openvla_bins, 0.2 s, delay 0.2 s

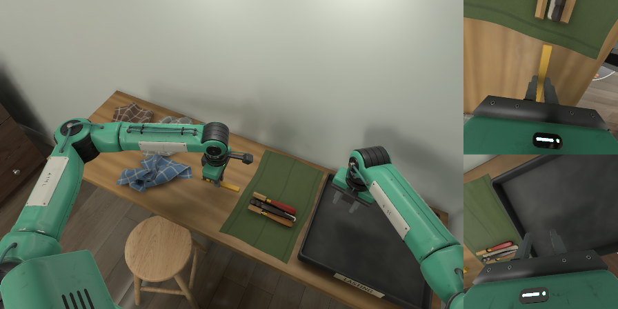R 327 142 919, 0 60 80, 81 47 -35, 40. L -42 83 1012, 1 60 80, -37 75 -55, 15. Base. Camera 927, 0 -60 -80

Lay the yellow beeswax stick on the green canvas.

128 128 128 128 128 128 93 160 137 119 127 130 132 0 128 128 128
